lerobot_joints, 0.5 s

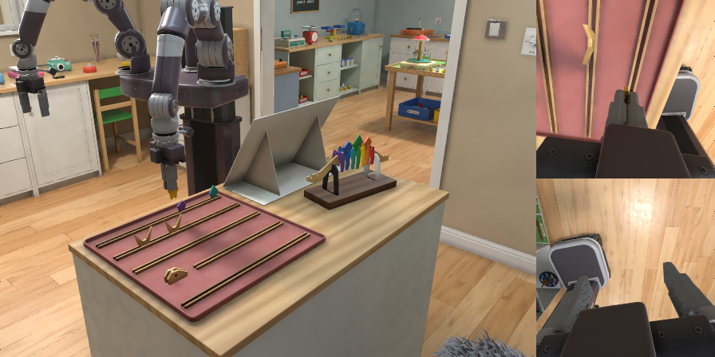R joints 43 22 28 103 0 27 -43, 322 -433 197, 0 0 -100, 0 -100 0, 94. L joints 16 37 36 81 -1 26 -29, 455 304 115, 0 1 -100, -23 -97 -1, 5. Torso joints 782. Base. Camera 1382 1152 650, -80 -46 -39, -50 87 0
{"right_j1.pos": 43.1, "right_j2.pos": 22.2, "right_j3.pos": 27.9, "right_j4.pos": 103.0, "right_j5.pos": 0.0, "right_j6.pos": 26.9, "right_j7.pos": -43.1, "right_grip.pos": 100, "left_j1.pos": 16.3, "left_j2.pos": 37.1, "left_j3.pos": 35.9, "left_j4.pos": 80.7, "left_j5.pos": -0.5, "left_j6.pos": 26.0, "left_j7.pos": -29.0, "left_grip.pos": 6, "t1.pos": 782.5, "forward.pos": 0.0, "left.pos": 0.0, "turn_left.pos": 0.0}

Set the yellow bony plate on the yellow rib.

{"right_j1.pos": 43.0, "right_j2.pos": 22.3, "right_j3.pos": 27.9, "right_j4.pos": 103.0, "right_j5.pos": 0.0, "right_j6.pos": 26.9, "right_j7.pos": -43.1, "right_grip.pos": 100, "left_j1.pos": 30.9, "left_j2.pos": 24.1, "left_j3.pos": 37.0, "left_j4.pos": 91.7, "left_j5.pos": -0.6, "left_j6.pos": 27.5, "left_j7.pos": -45.6, "left_grip.pos": 0, "t1.pos": 782.4, "forward.pos": -0.1, "left.pos": 0.0, "turn_left.pos": 0.0}
